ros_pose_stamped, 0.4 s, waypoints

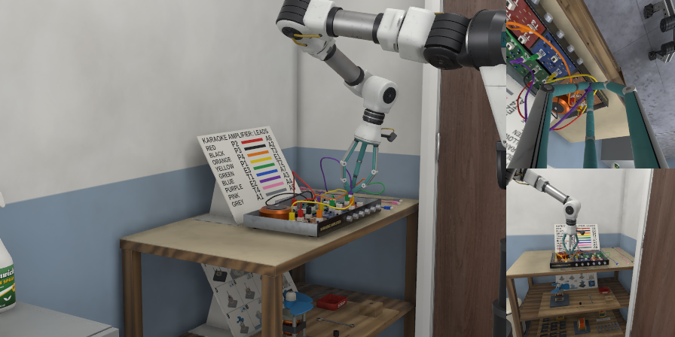R -137 -594 968, 10 -25 -96, 80 59 -7, 5, tips 0 -10 199, 5 4 198, -9 4 199. Base. Camera 1593 687 1345, -71 -69 -15, -70 72 0
pose: {position: {x: -0.1374, y: -0.5941, z: 0.9681}, orientation: {x: 0.443, y: 0.887, z: -0.088, w: 0.102}}
gripper: {position: 0.0046}
thumb: {thumb_x: 0.0000, thumb_y: -0.0099, thumb_z: 0.1987}
index: {index_x: 0.0051, index_y: 0.0036, index_z: 0.1981}
middle: {middle_x: -0.0092, middle_y: 0.0038, middle_z: 0.1993}
base: {forward: 0.0000, left: 0.0000, turn_left: 0.000}

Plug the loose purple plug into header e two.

pose: {position: {x: -0.1952, y: -0.6772, z: 0.9969}, orientation: {x: 0.441, y: 0.887, z: -0.099, w: 0.097}}
gripper: {position: 0.0059}
thumb: {thumb_x: -0.0010, thumb_y: 0.0069, thumb_z: 0.1927}
index: {index_x: -0.0039, index_y: -0.0044, index_z: 0.1941}
middle: {middle_x: 0.0097, middle_y: -0.0132, middle_z: 0.1893}
